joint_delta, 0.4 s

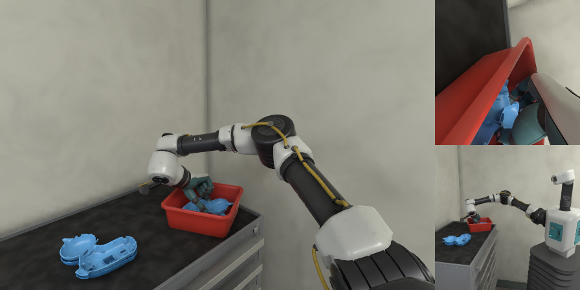R joints -17 112 69 -106 100 -111, 272 -666 31, -56 8 -82, -17 -99 1, 23, tips 14 20 124, 16 72 125, 6 45 63, -10 42 56, -22 41 51. Torso joints 272. Camera 249 82 480, -1 -95 -31, -100 1 0

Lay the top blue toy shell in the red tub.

R499501500500500501513t501490500i500509500m500499506r500499504l500499503
